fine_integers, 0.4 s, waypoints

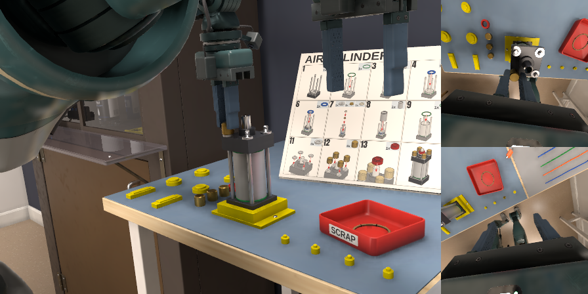R 361 -247 251, 1 0 -100, -23 -97 0, 78. L 426 53 174, 0 1 -100, -16 -99 -1, 20. Base. Camera -113 -530 310, 65 73 -22, 73 -68 -8
36137,-24748,25090,31164,-3693,170,7773,42584,5314,17376,-31248,2532,-47,2010,0,0,0

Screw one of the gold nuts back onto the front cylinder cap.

36148,-24742,25103,31167,-3694,168,7773,42556,5220,17276,-27163,15686,45,3510,-3,-1,1
